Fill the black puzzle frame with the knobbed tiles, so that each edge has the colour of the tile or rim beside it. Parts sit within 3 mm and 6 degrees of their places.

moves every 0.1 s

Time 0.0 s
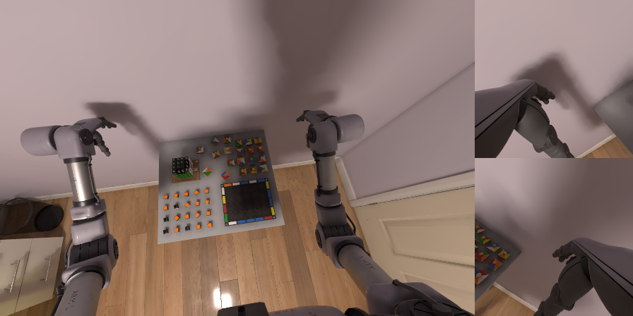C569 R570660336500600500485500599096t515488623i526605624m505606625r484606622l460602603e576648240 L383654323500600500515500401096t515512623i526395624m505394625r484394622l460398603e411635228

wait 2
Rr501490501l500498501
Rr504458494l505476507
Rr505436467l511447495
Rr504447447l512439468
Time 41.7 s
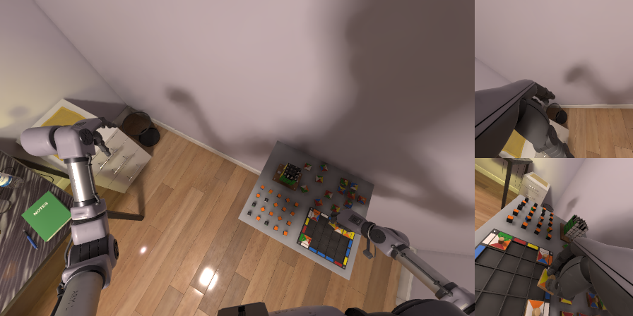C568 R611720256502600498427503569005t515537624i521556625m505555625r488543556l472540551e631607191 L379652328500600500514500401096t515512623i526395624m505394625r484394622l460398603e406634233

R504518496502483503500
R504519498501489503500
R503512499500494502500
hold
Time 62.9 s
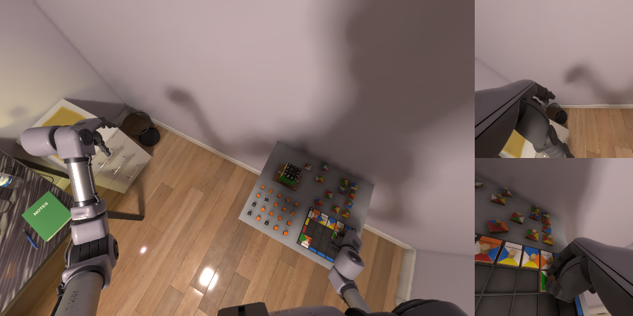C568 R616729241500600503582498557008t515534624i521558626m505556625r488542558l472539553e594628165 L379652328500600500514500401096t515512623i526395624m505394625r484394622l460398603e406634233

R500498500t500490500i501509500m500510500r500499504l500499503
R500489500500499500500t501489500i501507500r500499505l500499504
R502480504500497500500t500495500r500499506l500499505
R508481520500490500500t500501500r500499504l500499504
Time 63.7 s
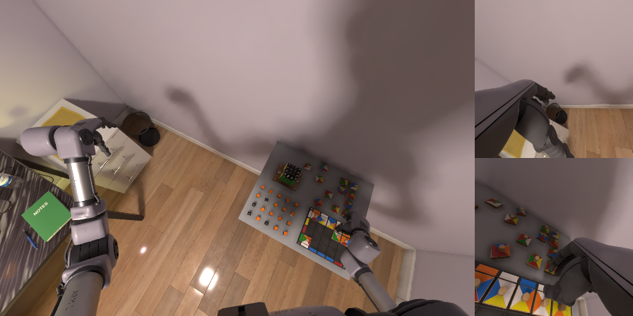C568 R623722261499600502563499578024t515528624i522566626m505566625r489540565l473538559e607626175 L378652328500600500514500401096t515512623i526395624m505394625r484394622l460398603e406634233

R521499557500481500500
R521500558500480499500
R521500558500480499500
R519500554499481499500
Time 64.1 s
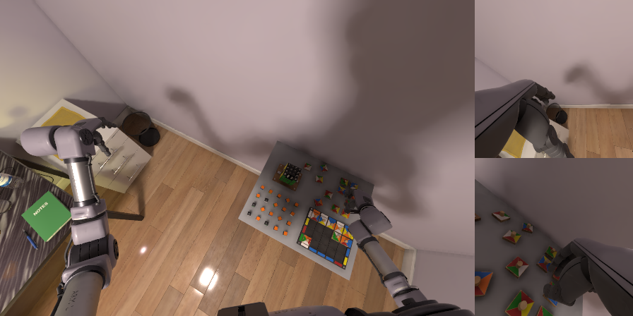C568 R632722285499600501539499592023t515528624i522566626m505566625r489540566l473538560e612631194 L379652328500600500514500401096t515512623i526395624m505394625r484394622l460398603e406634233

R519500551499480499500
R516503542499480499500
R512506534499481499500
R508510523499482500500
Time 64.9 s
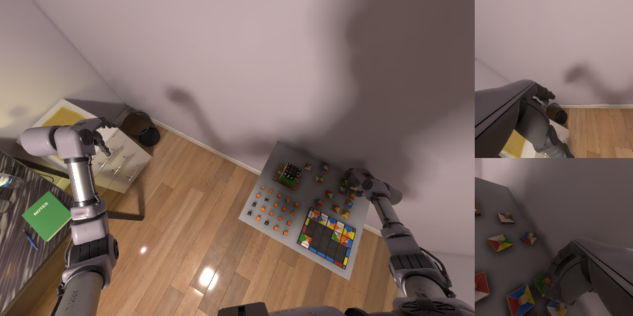C568 R640726308500600500497500600023t515528624i522566626m505566625r489540566l473538560e612634223 L378652328500600500514500401096t515512623i526395624m505394625r484394622l460398603e406634233

hold
hold
R499505500i500497500m500498500
R499510500t500504501i499494500m500495500
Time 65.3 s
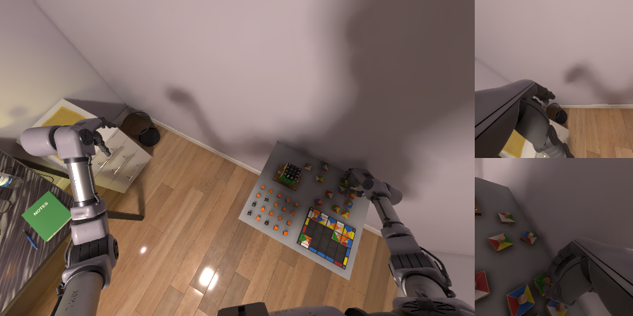C568 R640727308500600500496500600023t515528624i522566626m505566625r489540566l473538560e612634224 L379653328500600500514500401096t515512623i526395624m505394625r484394622l460398603e406634233

R499511500t500504500
R499509500t500504500i499493499m500495500
Rt500505500i499493500m500495500
Rm500495500
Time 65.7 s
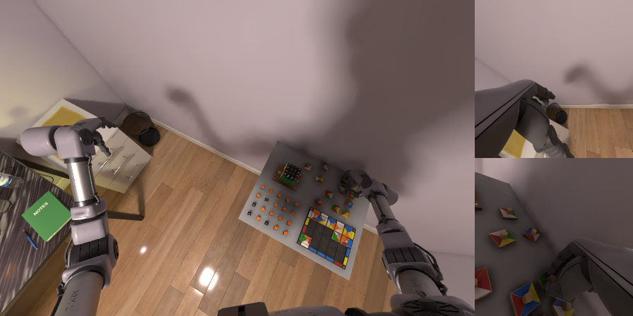C568 R640731308500600500496500600012t515532624i521557625m505559625r489540566l473538560e610635227 L378652328500600500514500401096t515512623i526395624m505394625r484394622l460398603e406634233

R501500500t500504500i500495500m500495500
Rt500503500i500495499m500495500
Rt500500499i500498500m500495500
R500499500t500505499i500497499m500499499
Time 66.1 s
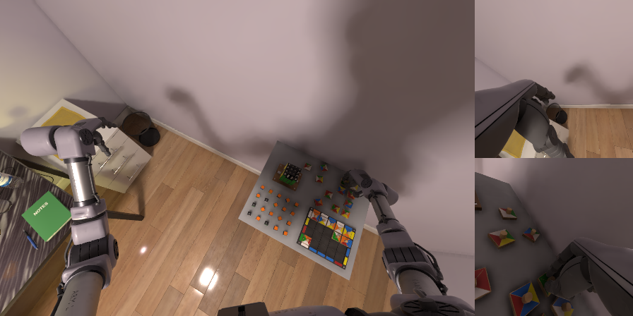C568 R640731308500600500496500600006t515533625i521554626m505555626r489540566l473538560e610635227 L379652328500600500514500401096t515512623i526395624m505394625r484394622l460398603e406634233

R500490499500497500500t501511497i500495498m500498498r500500497l500500498
R498480496500492500500t501509497i500497498m500499498
R493475483500483500500t501507498i500497499r500500497l500500497
R485478469500475501500t501507498i500496499m500496498r500500497
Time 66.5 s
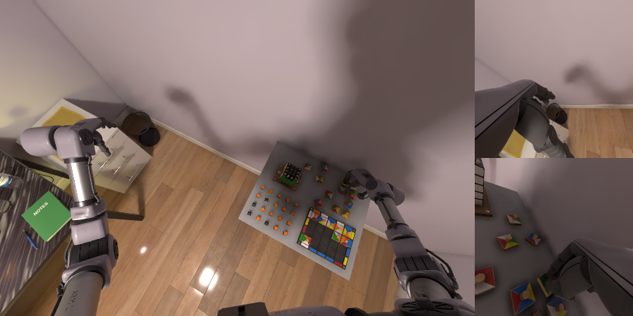C568 R639724305500600500484500599005t515535624i521554625m505556625r489540563l473538558e616631220 L378652328500600500514500401096t515512623i526395624m505394625r484394622l460398603e406634233

R477487455500470501500l500500498
R472494447500468502500t501508498i500495498r500500497l500500498
R469499443500468502500r500501497l500500498
R470500444500469502500l500500498
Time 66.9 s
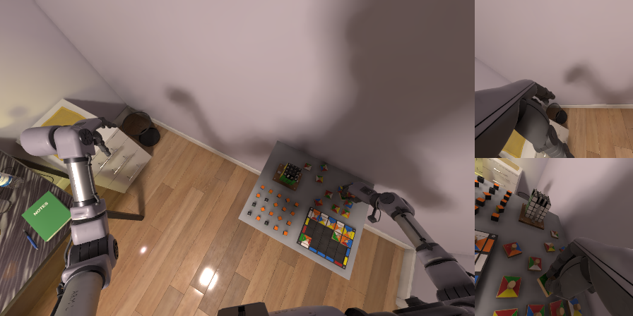C568 R628720284500600500443500582004t515535624i521553625m505555625r489540559l473538555e627619207 L379652328500600500514500401096t515512623i526395624m505394625r484394622l460398603e406634233

R470500444500469502500t501509497r500501498l500501498
R471500444499469502500
R473500446499469502500r500501498l500501498
R474501449499469502500
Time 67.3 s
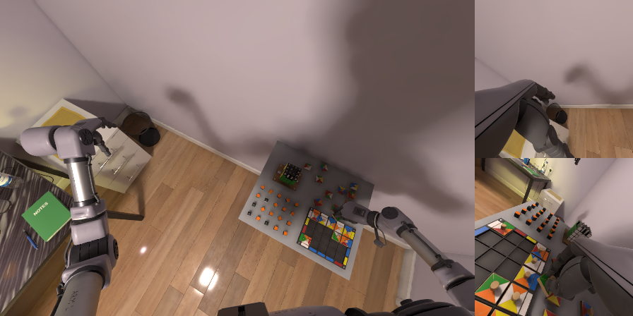C568 R616720261498600499413499549004t515536624i521553625m505555625r488542557l473539553e631611200 L378652328500600500514500401096t515512623i526395624m505394625r484394622l460398603e406634233

R479505458499469501500
R483510466499470501500t501508498r500501499l500501499
R489514480499476501500
R495515490499482501500
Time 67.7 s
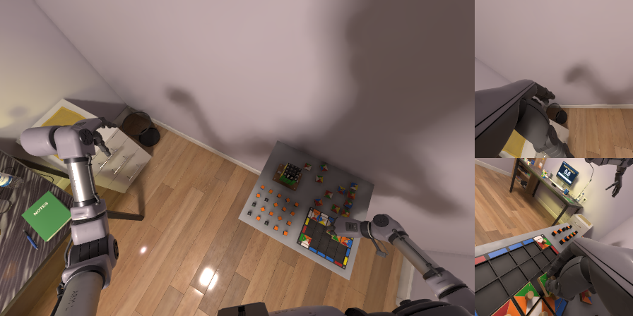C568 R608724246497600498400498510004t515535624i521553625m505555625r488543556l472540551e627616196 L379652328500600500514500401096t515512623i526395624m505394625r484394622l460398603e406634233

R498510498499491500500
R500504500500497500500
hold
hold
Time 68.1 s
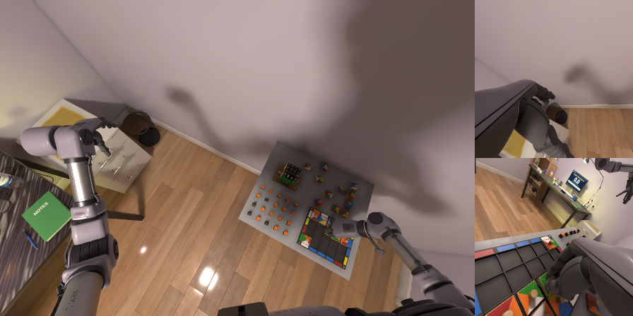C568 R608727246497600498400497501004t515535624i521553625m505555625r488543556l472540551e624620196 L379653328500600500514500401096t515512623i526395624m505394625r484394622l460398603e406634233

hold
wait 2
R499502499500499500500
R498504499
R498507499500499500500
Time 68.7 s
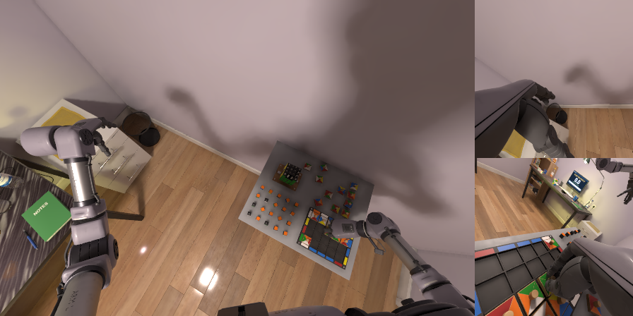C568 R607727245497600498400497500004t515535624i521553625m505555625r488543556l472540551e623621196 L378652328500600500514500401096t515512623i526395624m505394625r484394622l460398603e406634233

R499509500
R500506500
R500502500
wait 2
R500501500t500504499i500497499m500498499
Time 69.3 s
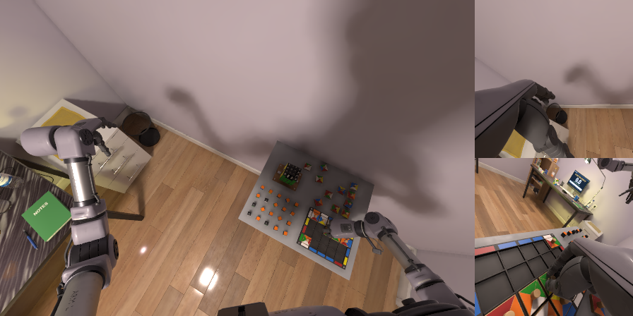C568 R607730245498600497400498500004t515536624i521554626m505556625r488543556l472540551e621623197 L379653328500600500514500401096t515512623i526395624m505394625r484394622l460398603e406634233

R500500500t500501500i500500501m500499500
Rt500499500i500501500m500501500
Rt500499500
Rt500499500i500501499m500501500
Rt500498500i500502500m500502500
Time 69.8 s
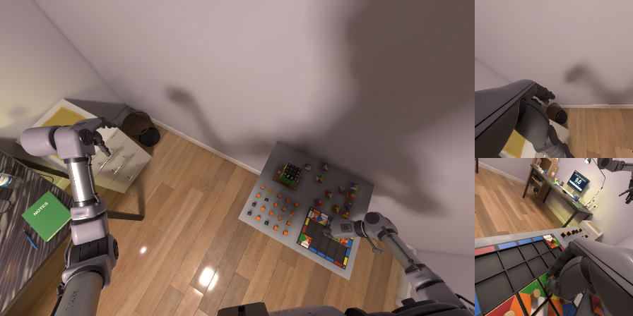C568 R607729245497600497400497500007t515535624i521555626m505557626r488543556l472540551e621623197 L379652328500600500514500401096t515512623i526395624m505394625r484394622l460398603e406634233

Rt500494500i501506500m500506500
R500498500t500490499i501512499m500510499r500498505l500499504
R500489501500498500500t500489500i501509500m500507500r500497506l501498505
R502480504500495500500t500495500r500498508l501498506
